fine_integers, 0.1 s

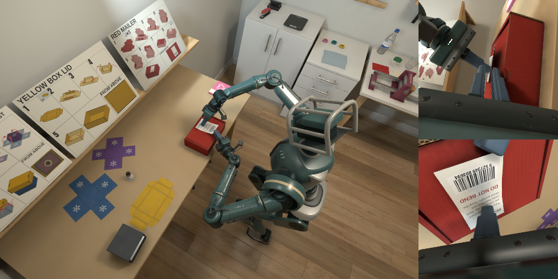R 577 -17 886, 25 36 -90, -2 93 36, 0. L 481 5 892, 82 -57 -6, -5 4 -100, 12. Base. Camera 204 707 1957, 23 -50 -83, -87 -49 6
57734,-1745,88607,385,28397,5381,0,48099,467,89225,-8892,16937,-15946,1207,0,0,0

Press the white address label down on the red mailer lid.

57792,-1801,88116,369,28438,5303,0,45874,2501,89427,-8904,16944,-15933,1207,2,1,-1
